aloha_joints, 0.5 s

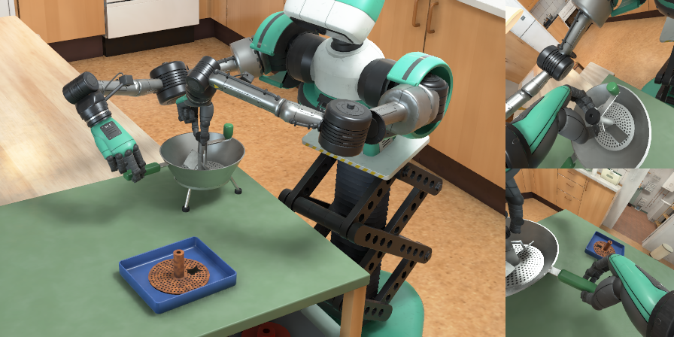R joints 84 33 -43 60 96 -102 -50, 599 -193 117, -26 5 -96, 17 99 0, 19, tips 14 28 125, 24 62 126, 6 62 126, -10 43 56, -22 42 51. L joints 109 6 -82 82 119 -74 -48, 416 -163 161, 0 1 -100, 53 84 1, 32, tips 15 -23 124, 24 -72 125, 6 -69 125, -10 -42 56, -22 -42 51. Torso joints 138. Base. Camera 1641 1143 1034, -65 -60 -47, -69 72 3
[1.904, 0.102, -1.425, 1.427, 2.074, -1.291, -0.829, 0.33, 0.015, -0.023, 0.124, 0.024, -0.072, 0.125, 0.006, -0.069, 0.125, -0.010, -0.042, 0.056, -0.022, -0.042, 0.051, 1.474, 0.568, -0.747, 1.052, 1.675, -1.776, -0.865, 0.20, 0.014, 0.028, 0.125, 0.024, 0.062, 0.126, 0.006, 0.062, 0.126, -0.010, 0.043, 0.056, -0.022, 0.042, 0.051, 0.138, 0.000, 0.000, 0.000]

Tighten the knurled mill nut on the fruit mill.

[2.208, 0.254, -1.678, 1.873, 1.568, -0.895, 0.589, 0.43, 0.015, -0.018, 0.124, 0.024, -0.075, 0.125, 0.006, -0.076, 0.125, -0.010, -0.041, 0.063, -0.022, -0.040, 0.058, 1.474, 0.566, -0.748, 1.049, 1.675, -1.776, -0.868, 0.04, 0.015, 0.048, 0.118, 0.022, 0.050, 0.122, 0.006, 0.055, 0.123, -0.010, 0.042, 0.056, -0.022, 0.042, 0.051, 0.138, 0.000, 0.000, 0.001]
